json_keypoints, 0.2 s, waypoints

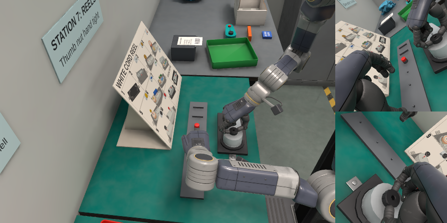R 336 24 61, 0 1 -100, 96 29 0, 14, tips 16 27 106, 17 66 108, 6 46 63, -10 43 56, -22 41 51. L 452 165 122, 4 -34 -94, -9 94 -34, 65, tips 15 -7 125, 24 -87 126, 7 -86 125, -10 -40 66, -21 -39 60. Base. Camera 459 691 794, 12 -72 -69, -99 -11 -6
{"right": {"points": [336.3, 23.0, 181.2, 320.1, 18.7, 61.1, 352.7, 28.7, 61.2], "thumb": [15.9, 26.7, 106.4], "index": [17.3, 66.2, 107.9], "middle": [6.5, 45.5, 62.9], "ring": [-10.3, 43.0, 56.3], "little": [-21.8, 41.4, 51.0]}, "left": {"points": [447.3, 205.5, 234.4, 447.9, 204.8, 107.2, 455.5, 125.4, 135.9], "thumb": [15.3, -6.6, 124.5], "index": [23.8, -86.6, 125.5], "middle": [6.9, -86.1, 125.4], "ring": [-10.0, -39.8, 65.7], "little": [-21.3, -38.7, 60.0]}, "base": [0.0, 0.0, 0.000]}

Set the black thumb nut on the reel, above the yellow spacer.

{"right": {"points": [335.2, 23.2, 180.1, 325.1, 25.2, 60.1, 344.8, 21.7, 60.1], "thumb": [16.0, 30.1, 104.5], "index": [18.6, 58.0, 104.2], "middle": [6.5, 45.5, 62.8], "ring": [-10.4, 43.2, 56.2], "little": [-21.0, 41.4, 51.7]}, "left": {"points": [447.1, 206.1, 234.6, 447.8, 205.4, 107.3, 455.4, 125.9, 136.1], "thumb": [15.4, -6.9, 124.5], "index": [23.8, -86.2, 125.5], "middle": [6.9, -86.3, 125.4], "ring": [-10.1, -39.9, 65.1], "little": [-21.0, -38.6, 59.9]}}
